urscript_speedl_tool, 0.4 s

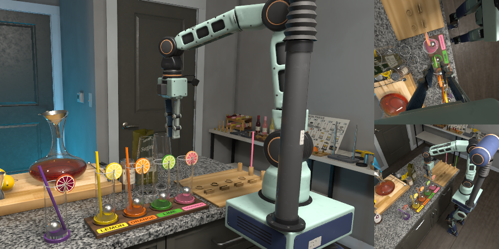R -44 197 1058, 3 100 3, 56 1 -83, 24. Base. Camera 1397, 0 16 99, 100 -2 0

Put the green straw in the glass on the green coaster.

speedl(in_tool([0.232, 0.019, 0.015, -0.01, -0.03, 0.00]), a=5)
rq_move(211)
set_base([0.000, 0.000, 0.000])
